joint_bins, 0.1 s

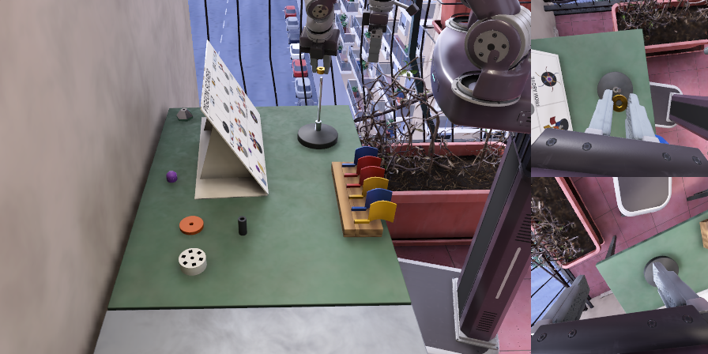R joints 7 8 27 131 0 14 -7, 300 -221 241, 0 0 -100, 0 100 0, 94. L joints -24 34 18 96 47 32 72, 433 -71 243, -1 -41 -91, -100 3 0, 23. Torso joints 830. Base. Camera 261 1124 781, 21 -76 -61, -97 -26 -1

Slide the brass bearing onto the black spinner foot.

128 128 128 128 128 128 128 255 126 131 129 125 131 126 127 51 128 128 128 128
